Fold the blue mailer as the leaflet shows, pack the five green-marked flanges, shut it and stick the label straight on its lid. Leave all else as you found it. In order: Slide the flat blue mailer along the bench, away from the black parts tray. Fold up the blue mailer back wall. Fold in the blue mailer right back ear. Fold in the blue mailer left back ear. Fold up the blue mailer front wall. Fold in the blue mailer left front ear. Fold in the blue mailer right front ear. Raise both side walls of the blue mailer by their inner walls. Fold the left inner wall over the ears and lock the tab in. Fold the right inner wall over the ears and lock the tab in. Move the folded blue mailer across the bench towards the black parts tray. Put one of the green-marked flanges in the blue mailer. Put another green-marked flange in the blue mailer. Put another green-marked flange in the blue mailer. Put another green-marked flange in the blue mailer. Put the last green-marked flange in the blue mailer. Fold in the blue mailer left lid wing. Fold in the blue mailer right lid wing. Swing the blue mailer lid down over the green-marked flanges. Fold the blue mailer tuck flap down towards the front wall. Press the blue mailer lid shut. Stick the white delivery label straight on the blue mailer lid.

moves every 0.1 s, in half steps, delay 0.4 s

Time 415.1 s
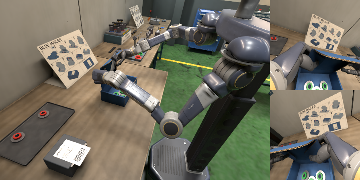C537 R472615474453550427416501554030t514514624i521556625m504560625r488558622l472569610e582575540 L461615439506550586600500493003t513469623i521452624m502449625r487446620l472412610e547620355

Rt502522497i499493497m500497498r501497499l500489500
R503498497t503532493i499488494m500495497r501497499 Lt501482494i499512494
Rt503530491i499487494m500494497r501496498l502495498
Rt503525491i498485493m501492497r501494497l503493497 Li500514494
Ri495484493m501491497r500495498 Li502516492
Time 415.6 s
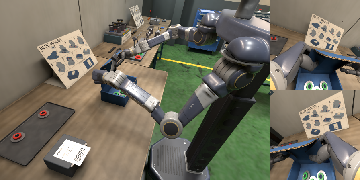C537 R472615473453550427416500554022t514515624i521551625m504553625r487554621l472559610e581576540 L461615439506550587600500493004t513469623i520451624m502449625r487446620l472412610e547620355

Rt503525491l502494498 Li501514493
Ri497483492 Li499508496
Rt504526491r501495498 Li499509496
hold
R504502496500502500500 L503508500500498500500
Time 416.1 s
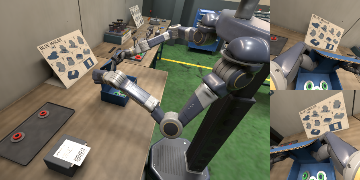C537 R472615473453550427416500554004t514528623i522546624m505549624r488552621l471555610e581576540 L461615439506550586600500493003t513470623i521453624m502450624r487446620l472412610e547620355

R510502493501502507500 L507508499502498509500i500511495
R519504491505502514500 L516508496504498516500e530518494
R527506488509502524500 L524508494507498526500i499509496
R533510486511502533500 L531510493511498533500i496502499
R535512484511502536500 L533512491511498536500
